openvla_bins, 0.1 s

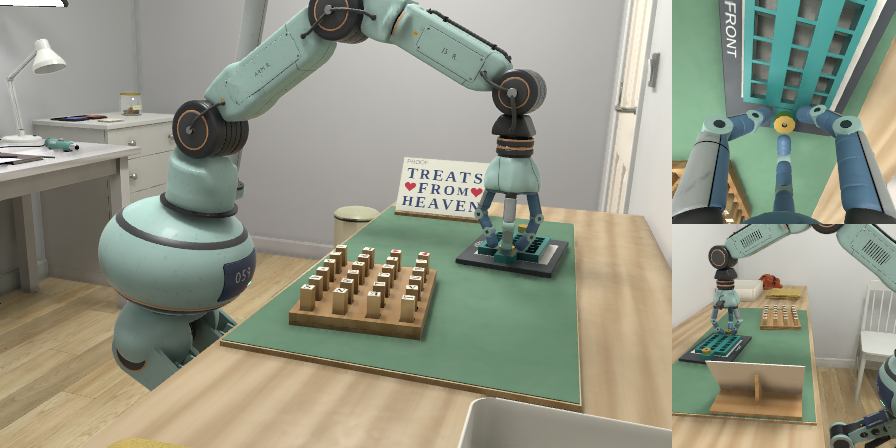R 290 32 1102, -2 97 24, 70 18 -69, 35, tips 0 -25 147, 22 12 147, -22 13 147. Base. Camera 345, 3 -97 -24

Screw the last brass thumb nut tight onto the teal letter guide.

128 127 127 128 123 127 62 128 128 128 128 128 128 128 128 128 128 128 128
